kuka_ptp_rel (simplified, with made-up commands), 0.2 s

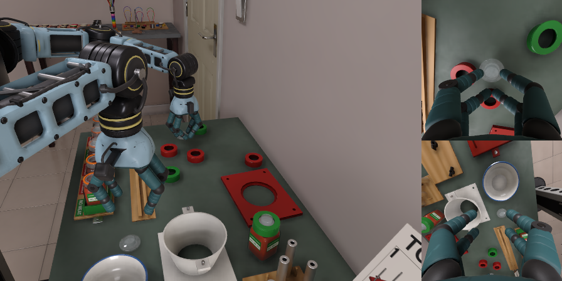R joints 123 74 -111 127 104 -93 -109, 373 -268 191, 0 0 -100, -95 31 0, 47, tips 19 -32 131, 19 32 131, -19 32 131, -19 -32 131. L joints 81 36 -88 82 -97 85 64, 538 175 52, 0 0 -100, 95 31 0, 25, tips 19 21 131, 19 -21 131, -19 -8 127, -19 8 127. Torso joints 653. Base. Camera 396 -683 538, 22 83 -51, 97 -25 2

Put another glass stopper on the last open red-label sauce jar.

R: PTP_REL {A1 -0.03, A2 -0.06, A3 -0.01, A4 -0.08, A5 0.00, A6 0.02, A7 -0.03}
R: GRIP(47.7)
L: PTP_REL {A1 0.93, A2 1.29, A3 0.69, A4 8.61, A5 0.90, A6 2.07, A7 4.34}
L: GRIP(10.3)
